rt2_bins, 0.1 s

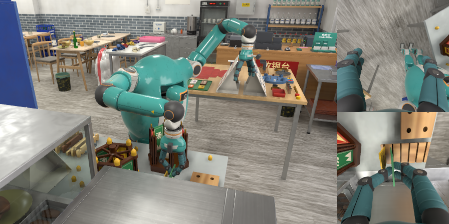R 553 -372 183, -1 0 -100, 84 55 -1, 0, tips 0 -8 145, 12 7 146, -12 7 146. L 340 328 370, 0 0 -100, 0 -100 0, 126, tips 0 75 145, 12 -74 147, -12 -74 147. Base. Camera 1156 -902 756, -70 59 -39, 64 76 0

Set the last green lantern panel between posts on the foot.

0 127 130 130 128 128 125 255 128 128 128 128 128 128 128 128 128 128 128 128 128 128 128 0 128 128 128 128 128 128 128 128 128 128 128 128
